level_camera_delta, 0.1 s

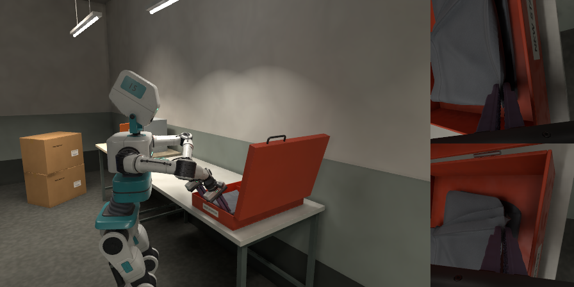R 74 659 1437, 48 86 17, -70 50 -51, 6. L -43 659 1597, 49 86 17, -70 50 -51, 7. Base. Camera 1512, 0 19 98, 100 -1 0

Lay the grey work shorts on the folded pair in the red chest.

R500500500500500501520 L499500500500500501519
